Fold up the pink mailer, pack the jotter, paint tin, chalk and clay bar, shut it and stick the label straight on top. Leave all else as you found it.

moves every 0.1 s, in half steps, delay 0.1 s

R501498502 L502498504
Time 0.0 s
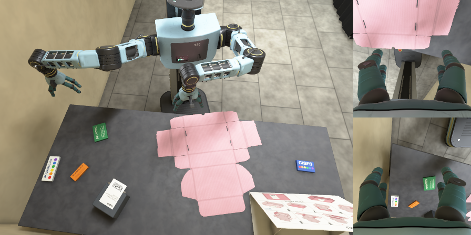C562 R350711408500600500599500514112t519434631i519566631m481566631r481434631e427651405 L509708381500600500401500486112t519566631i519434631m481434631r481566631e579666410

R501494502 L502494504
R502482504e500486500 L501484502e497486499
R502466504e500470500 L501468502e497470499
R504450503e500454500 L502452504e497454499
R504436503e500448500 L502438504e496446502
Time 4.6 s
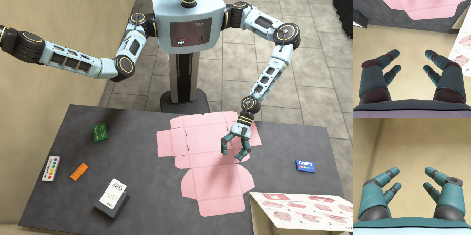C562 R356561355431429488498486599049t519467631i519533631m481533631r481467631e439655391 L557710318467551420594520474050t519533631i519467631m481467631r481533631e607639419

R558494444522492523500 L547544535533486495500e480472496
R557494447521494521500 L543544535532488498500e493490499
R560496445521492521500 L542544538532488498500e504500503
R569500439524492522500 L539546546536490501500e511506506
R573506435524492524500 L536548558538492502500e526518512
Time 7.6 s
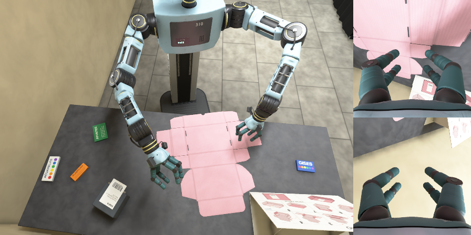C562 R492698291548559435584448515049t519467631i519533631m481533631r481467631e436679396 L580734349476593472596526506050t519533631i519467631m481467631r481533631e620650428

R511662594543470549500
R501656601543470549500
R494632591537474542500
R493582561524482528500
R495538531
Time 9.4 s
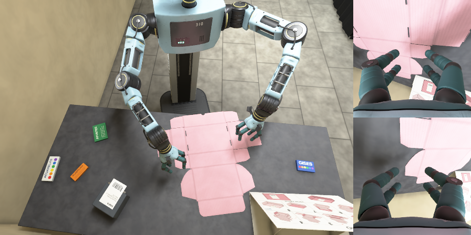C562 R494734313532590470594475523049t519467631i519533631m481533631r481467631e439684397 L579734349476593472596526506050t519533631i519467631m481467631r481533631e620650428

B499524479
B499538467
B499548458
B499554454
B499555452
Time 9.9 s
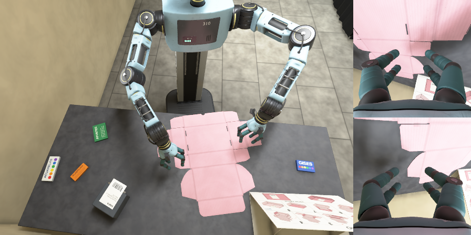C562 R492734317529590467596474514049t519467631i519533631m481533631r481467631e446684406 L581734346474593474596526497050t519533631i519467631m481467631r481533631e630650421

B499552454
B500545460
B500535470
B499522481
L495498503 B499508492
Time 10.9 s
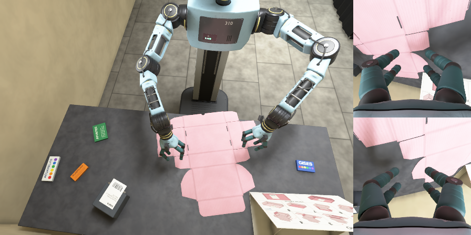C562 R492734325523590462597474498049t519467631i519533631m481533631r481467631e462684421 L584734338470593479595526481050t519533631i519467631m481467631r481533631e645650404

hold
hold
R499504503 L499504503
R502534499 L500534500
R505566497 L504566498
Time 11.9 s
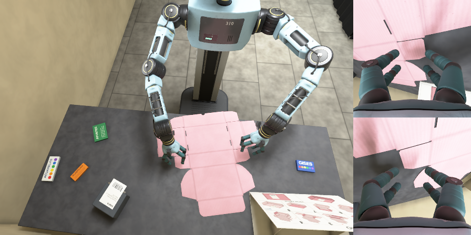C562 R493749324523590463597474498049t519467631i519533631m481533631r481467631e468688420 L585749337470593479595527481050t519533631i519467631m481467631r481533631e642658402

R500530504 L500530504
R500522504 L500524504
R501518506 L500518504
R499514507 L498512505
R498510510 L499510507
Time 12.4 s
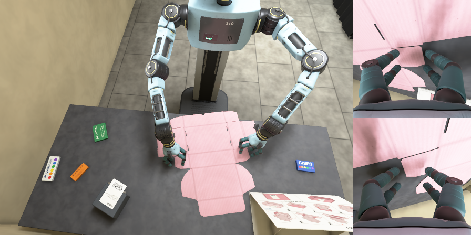C562 R493756324523590462597474498049t519467631i519533631m481533631r481467631e472689420 L586756338470593479595527482050t519533631i519467631m481467631r481533631e640662401

R496508520 L496508520
R494508529 L496508529e512506507
R496506533t501497501 L494506529e516508510
R497506537503500496500 L496506524t501502501e513506509
R496506548504500498500t501495501 L498506523t501503501e509508505
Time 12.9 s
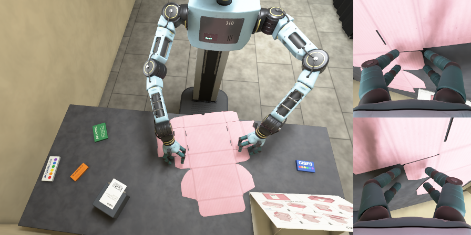C562 R493756328522590462597475498047t518470630i519533631m481533631r481467631e468692423 L585757341470593478595526481048t518531630i519467631m481467631r481533631e641662402

R496508562505500497500t501495501 L497506526e513504509
R494508576508500498500 L496506533t501504501e516506510
R494508587t501495501 L495506536e516506510
R494508591510500498500t501494501 L495506537t501505502
R495508593 L495506537
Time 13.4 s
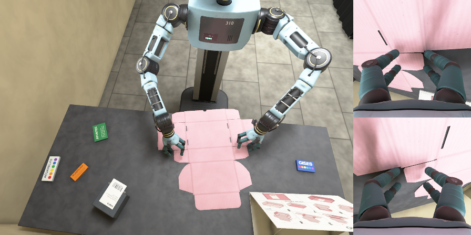C562 R492756340522591464597475497048t518469631i519533631m481533631r481467631e457695432 L585757345470593478595526481049t518531631i519467631m481467631r481533631e644662403

R495508593509500496500t502494501 L495508537
R494510591509500496500e450496554 L495508537e514508511
R495510588510498498500 L495508536e514510511
R494510582510498498500 L496508533t502504500e515516513
R496510566 L497510526
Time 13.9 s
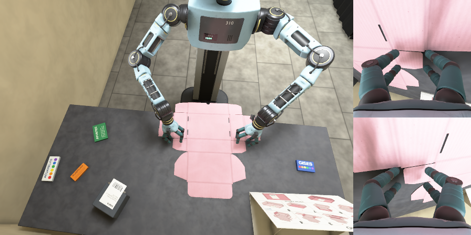C562 R491756358523592468597474496049t519468631i519533631m481533631r481467631e446696443 L584756352470593478595526481050t518533632i519467631m481467631r481533631e647661405

R497510546505500497500t501494501 L499510521
R499510527
L500508509
hold
hold
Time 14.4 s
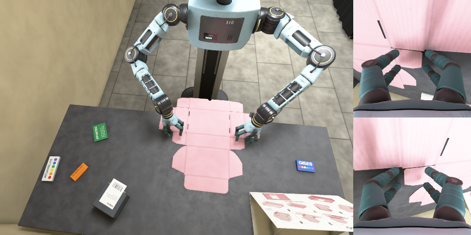C562 R491756366524593471597474496049t519467631i519533631m481533631r481467631e442694448 L583756355470593478595526481050t519533631i519467631m481467631r481533631e649662407

R500490504t501494501 L499488503t501511500i500494500m500494500r500506500
R498472501501502497500 L498468501t501525499i500482500m500482500r500518500
R497462495500506491500 L498464501499498498500t501540495i500471500m500471500r500529500
R497460488500508487500t499502499 L493470508498498496500t499524499i500473500m500473500r500527500
R493466477501512479500t499504499 L486484526497498493500t499510500
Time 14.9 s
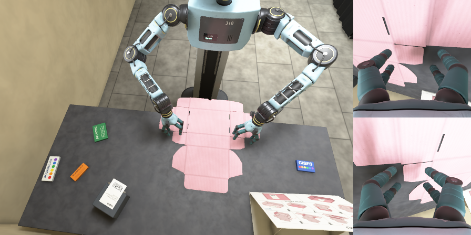C562 R491752366525592472596472494055t520462632i519533631m481533631r481467631e441693449 L583752355471593478595526482102t520565630i519447632m481447632r481554632e650661408

R490472465502516475500t499504499 L473494546496498491500t499498502
R486476451502518471500 L460498565497496488500
R483478444500520471500 L450500583496496486500e479496483
R480478434499520470500t500501500 L442500598496496486500
R479480431500520471500 L436500609497496488500
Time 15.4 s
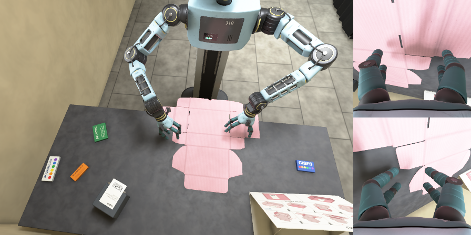C562 R488747357539587469588455483050t518466631i519533631m481533631r481467631e442693447 L576751367479594475597517483112t519567631i519434631m481434631r481566631e649660406

R479484428500520471500 L431498616497496488500
R479486428500520471500 L430498619497496488500
R480486430500520471500 L431500616497496488500
R480488434500520471500 L434500613497496488500e414532463
R483490444500522471500 L440500603497496488500e409528465
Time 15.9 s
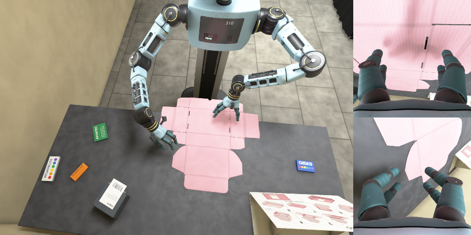C562 R483743340553576462571436470050t518467631i519533631m481533631r481467631e450694437 L561751393489595471599507486112t519566631i519434631m481434631r481566631e635665399

R487494453500522471500 L448500591497498488500
R489496468500520471500 L458502575498498490500
R494498478499516474500 L466506560498498492500
R500508491496512478500 L473514546
R507522497494506483500 L478524539
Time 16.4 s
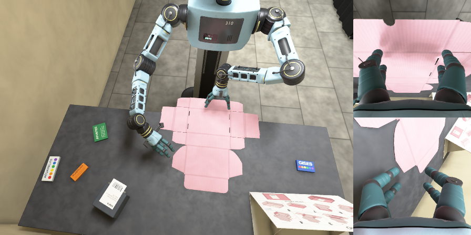C562 R481743332562564454552423463050t518467631i519533631m481533631r481467631e455695433 L552752409497595469599500488112t519566631i519434631m481434631r481566631e618671395

R512536503491504486500 L485530529
R518544505490502487500 L490532520
R524542504489500485500 L496530511
R528534502488500484500 L501526506
R536520501 L502524504
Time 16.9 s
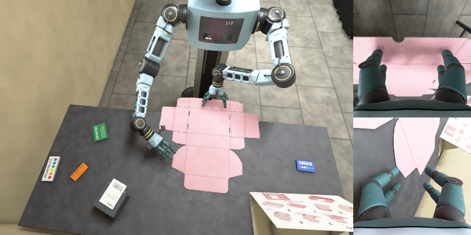C562 R485751332568553449542415468050t518467631i519533631m481533631r481467631e461699432 L550759412497595469599499488112t519566631i519434631m481434631r481566631e614676396

R544508499 L501522502
R555502499 L501522502
R563500497 L503518501
R573498497 L503514501
R577496495497500499500
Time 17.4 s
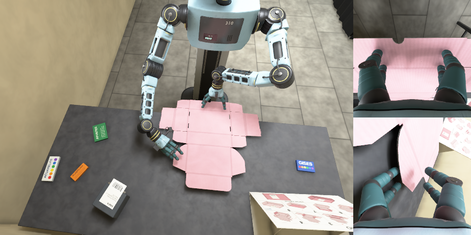C562 R496752331569550448540414470050t518467631i519533631m481533631r481467631e465702433 L550763413497595469599500488112t519566631i519434631m481434631r481566631e613679397

R555492501490498493500
R528488507482496486500 L501498502
R506486513475496481500 L501482502496500500500i500501500
R497484512473496480500 L500468500492500502500
R495484513473496480500 L500458496489500501500e498476492
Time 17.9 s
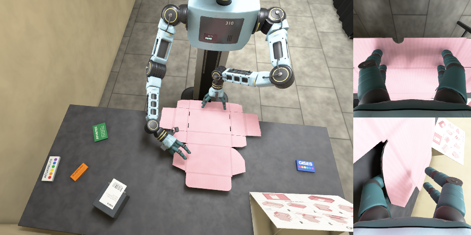C562 R503750331573540445534408480050t518467631i519533631m481533631r481467631e467705434 L550762413496595469599500488112t519566631i519434631m481434631r481566631e613678397

R495484513474496481500 L502458490489500501500
R496488511481496487500 L502460477487500500500
R498492505489498492500 L504464461483500501500
L507466430480500500500
L510468405478498501500
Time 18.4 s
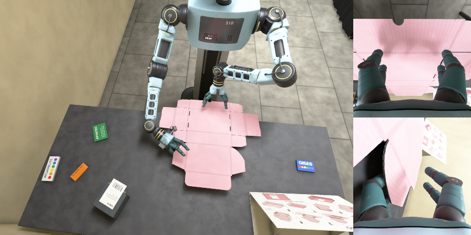C562 R502748333578524442525403494050t518467631i519533631m481533631r481467631e470707435 L550753407495591460599500488112t519566631i519435631m481434631r481566631e614674396

L510472389476498500500e522460494
L506480391476498500500
L502496406480500500500
L498510426485500501500
L498522448487500501500
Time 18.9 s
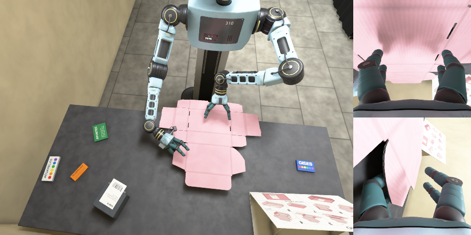C562 R502748332578523442524403494050t518467631i519533631m481533631r481467631e470707435 L551750384495584445599498489112t519566631i519435631m481434631r481566631e618667395

L498530468489500501500
L499532485
L500530496
L502526499498500501500
L501524502
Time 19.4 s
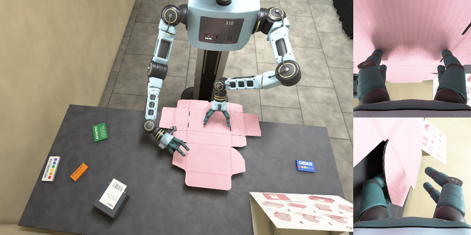C562 R502748332578523442524403494050t518466631i519533631m481533631r481467631e470707435 L550756379495581442599498489112t519566631i519434631m481434631r481566631e616671395

L501522502i500499500
L501522502
L501520502
Rt500503500
Rt500504500
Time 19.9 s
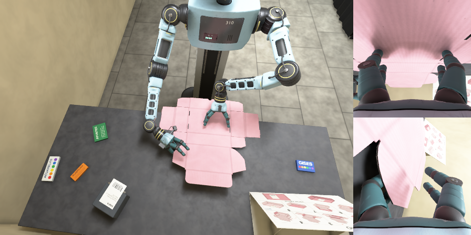C562 R502747333578523442524403494052t518465631i519533631m481533631r481467631e470706435 L550757379493581441599501489112t518567631i519435631m481434631r481566631e617672396

Lt501499501
Rt500505500 Lt501498501
hold
R500490504493500499500
R500478513479498497500 Li500498500
R499466522464498495500e493522532
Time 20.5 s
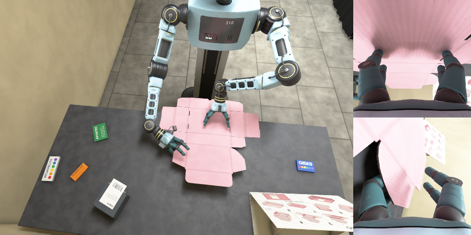C562 R502747333578522442524403496050t518466631i519533631m481533631r481467631e470707435 L550757379493581442599501490112t518567631i519434631m481434631r481566631e617672396

R499462527455498494500t501504500e496524535 Lt502497501
R499462531453498493500e502524532 Li500498499
R500462533452496492500e508522527
R503458539454494495500
R504450547456490501500t500504499 Lt502497501
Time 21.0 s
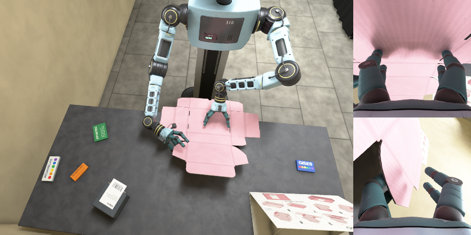C562 R502739339580500440521406528050t519467632i519533631m481533631r481467631e470712442 L551757379494581442599500489112t518567631i519434631m481434631r481566631e617672396

R506446555458486509500
R509446562459482512500
R510450568461480516500t499504499
R509456571462480518500 Li500499500
R511462575461480520500
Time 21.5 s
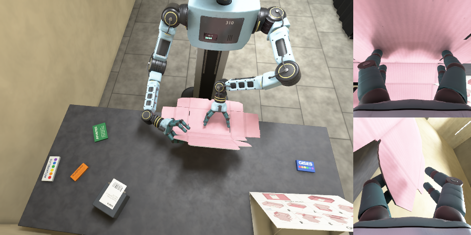C562 R504728351586491450524421557049t519468631i519533631m481533631r481467631e468716451 L551757379494581442599500489112t518567631i519434631m481434631r481566631e617672396

R511470579461480520500t500503500 Lt502496502
R512478583462482522500t500502500e474504552
R512486583462484522500e474502557
R513494584462486522500
R511502585461488520500 Lt503496501
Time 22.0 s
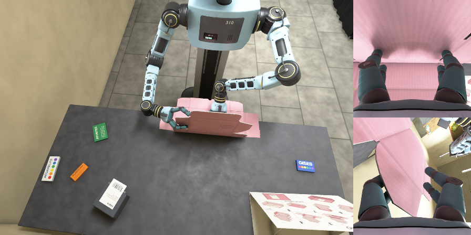C562 R507722370593495464528448580049t518468631i519533631m481533631r481467631e462717465 L551757379494581442599500489112t518567631i519434631m481434631r481566631e617672396

R511510585461492516500t500502500
R510518583459494512500
R508522574462496509500t501501500 Li500500499
R506524561467498505500 Li500500499
R506520546470498503500e561524536 Lt502496502i500501500
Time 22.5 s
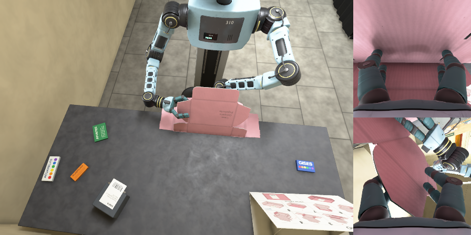C562 R510726387595496469529475592049t519467631i519533631m481533631r481467631e463719479 L551757379494581442599500489112t519567631i519433630m481434631r481566631e616672396

R504518538472498502500e646542509 Li500500501
R501508513492498502500e658540479
R500492480519500498500e605522455 Lt502495502i500500501
R498478448538500496500t500503499e536504441
R493472428544500495500
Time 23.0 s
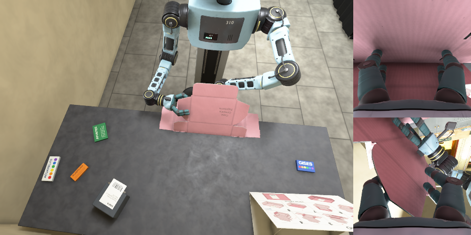C562 R510726389595495470529479594049t519467631i519533631m481533631r481467631e484725477 L551757379494581441599500489112t519566631i519433631m481434631r481566631e616672395

R490476418544502490500t499501500
R489480415542504487500
R488488413540508481500 L501518502505500497500i500501501
R489496415539510480500 L500520500515500495500
R488506417538514478500 L499520498522500496500t502495501e496492497
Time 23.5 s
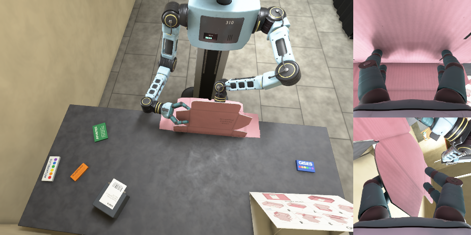C562 R507722371594495466527450582049t518468631i519533631m481533631r481467631e482723463 L551757379494582443599500489112t519566631i519433631m481434631r481566631e617672396

R489512421536516479500t501500500 L498520496526500494500i500502500
R486520423536516479500 L498520496526500494500
R481524427536516479500 L498520496526500494500
R455526442532516483500t500499500 L498520496526500494500i500503501
R422522461525514486500 L498520496526500494500
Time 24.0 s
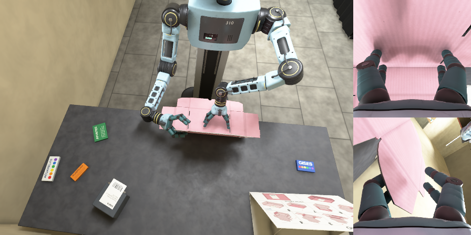C562 R504725355589490456523427564049t519468631i519533631m481533631r481467631e482719451 L551758378496591460599499489112t519566631i519433630m481434631r481566631e618669395

R392516482516510492500 L498520496526500494500
R380508499 L498520496526500494500t501495502i500504502
R402502504 L498520496526500494500
R443498505 L499520498524500495500
L499518498518500496500t500495502i500505503
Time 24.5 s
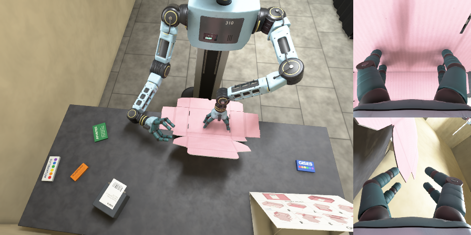C562 R483728353586490450523420555050t519467631i519533631m481533631r481467631e471714445 L550759377498598482599499488112t520566631i519433630m481434631r481566631e618668395

hold
L499516503503500496500t499495503
Li500506503
Li500506502
R500502500 Lt499495502
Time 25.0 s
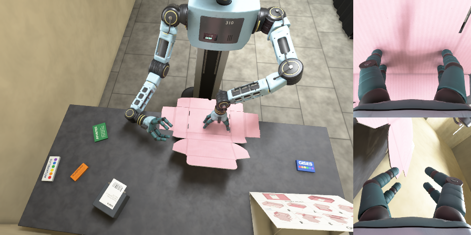C562 R482728353586490450523420555050t519467631i519533631m481533631r481467631e471714445 L550759377499599487599500488112t519567631i519433631m481434631r481566631e617669395

hold
hold
R493508510512508507500 Lt499494501i500506502
R490518520526514512500
R489528527534520517500
R491534528537524518500
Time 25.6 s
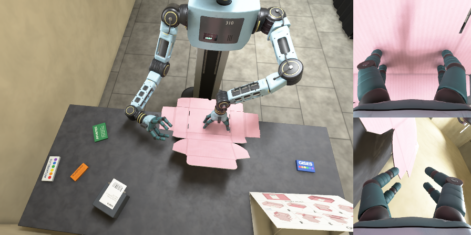C562 R481730355584498445529417547050t519467631i519533631m481533631r481467631e471716449 L550759377499599487599500488112t519566631i519433630m481434631r481566631e617669395

R496540524538524520500 Li500507503
R500548520538524520500
R507558514536522521500
R514566511536520521500 Lt499494503
R529564506533518522500 Li500508503
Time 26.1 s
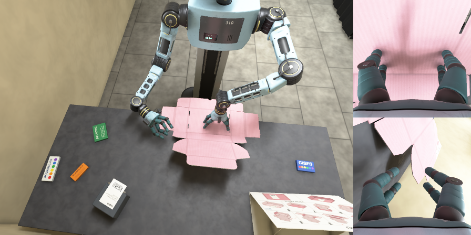C562 R481742359570529435548413513050t519467631i519533631m481533631r481467631e473722464 L550759377499599487599500488112t519566631i519433631m481434631r481566631e617669395

R541558503529516520500
R555540499519510513500
R558520497511504508500
R548500513504494505500 Li500508503
R531486534500486504500
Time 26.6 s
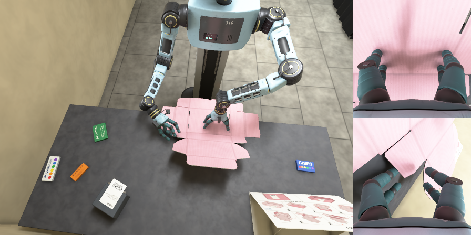C562 R491750359563544436556417498050t519467631i519533631m481533631r481467631e477723468 L550759377499599487599500489112t518567631i519433631m481434631r481566631e617669395

R521474550502476504500
R523466553504470503500 Lt499493502
R532460549508464503500
R543460544511460504500
R552464535514458502500
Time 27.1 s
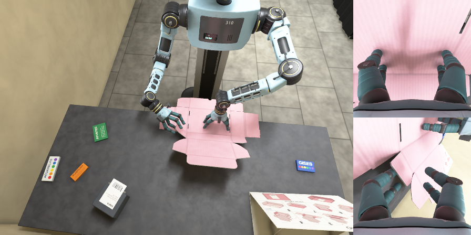C562 R498743370573548452558419508051t519466631i519533631m481533631r481467631e473722471 L550759377499599487599500489112t518566631i519433631m481434631r481566631e617669395

R561474527516458501500t500501500 Li500509504
R568486517518464500500 Lt500493503
R572498508520470500500e515492447
R573508501521480497500t500502500
R571512496522488494500 Li500509503
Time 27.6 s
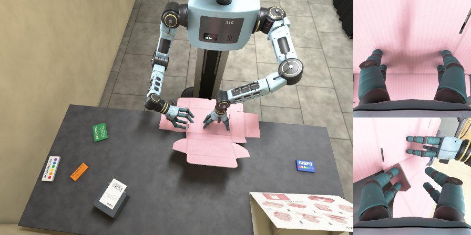C562 R512740373582553478556418511050t519467631i519533631m481533631r481467631e472720461 L550759377499599487599500488112t518566631i519433631m481434631r481566631e617669395

R563520488520496495500t500501500 Lt500493502
R553526482517500499500t500499500
R543530480513500500500t500499500 Li500510503
R533530480508500503500
R525528482504500505500 Li500510503
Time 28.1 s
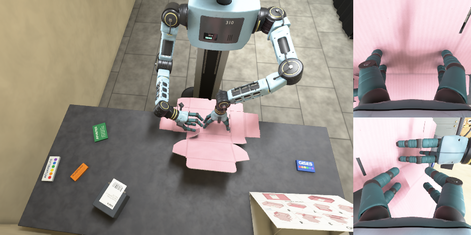C562 R523746370583553486554416502050t519467631i519533631m481533631r481467631e477720454 L550759377499599487599500488112t519566631i519433631m481434631r481566631e617669395

R516526486503502505500
R509518491
R501506497
R490484511497500499500
R476464524496498495500 Li500511504
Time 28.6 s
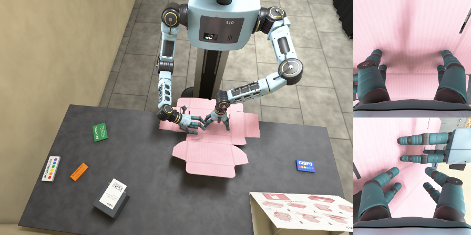C562 R525749368582555486556417501050t519467631i519533631m481533631r481468631e479719452 L550759377499599487599500488112t519566631i519433631m481434631r481566631e617669395

R463456529491498495500r500498501
R450460526486500498500
R439468520480500500500
R431476517479500503500 Lt500493503
R448484511r500501499 Li500512504
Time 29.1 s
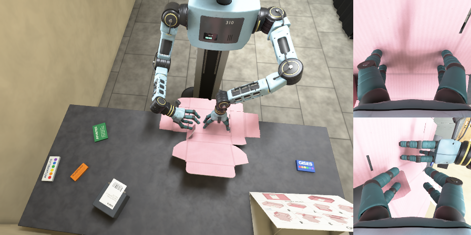C562 R514740374582553480556418510050t519467631i519533631m481533631r481466632e473720460 L550759377499599487599500488112t519566631i519433631m481434631r481566631e617669395

hold
hold
hold
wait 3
R499502498
Li500512504
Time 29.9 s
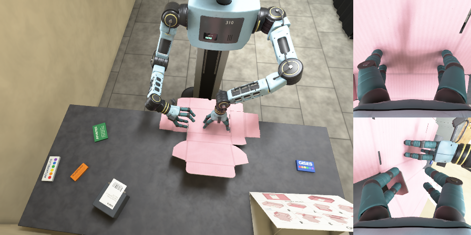C562 R511739374582553478556418512050t519467631i519533631m481533631r481467631e471720462 L550759377499599487599500488112t519566631i519434631m481434631r481566631e617669395

R499502498
hold
Lt500492502
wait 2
R470504530504508498500t500505500i500495500m500495500r500505500
R442506560508516494500e487510570
R425510586514520491500t500505500i500495500m500495500e486508597
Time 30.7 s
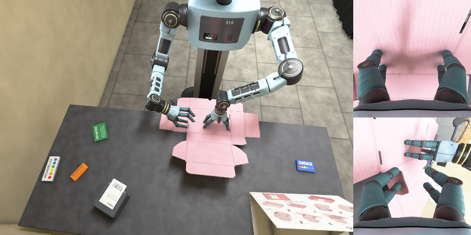C562 R509740375582553478556418511048t519468631i519532631m481532631r481468631e470720463 L550759377498599487599500488112t519566631i519433631m481434631r481566631e617669395

R428512596515522491500t500505500i500495500m500495500r500505500e492504605 Lt499492503i500513505
R446514596515522491500t500505500i500495500m500495500
R464516598514522491500t500505500i500495500m500495500r500504500 L501516502498500496500
R487518603512520492500t500505500i500495500m500495500r500504500
R506520612510518493500t500505500i500495500m500495500r500504500 Li500513504
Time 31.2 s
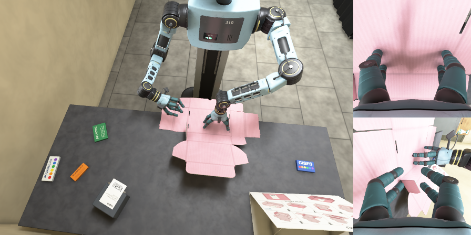C562 R497742394581550469551414495032t519476631i519524631m481524631r481475631e470721485 L550759377498599487599500488112t518566631i519434631m481434631r481566631e617669395

R519524621509518496500t500505500i500495500m500495500r500504500
R529526628507516497500t500505500i500495500m500495500r500504500e567456639
R535528632505516497500t500505500i500495500m500495500r500504500e578442634
R538532628505516497500t500505500i500495500m500495500r500504500 Lt500493503
R540534614507516497500t500505500i500495500m500495500r500504500
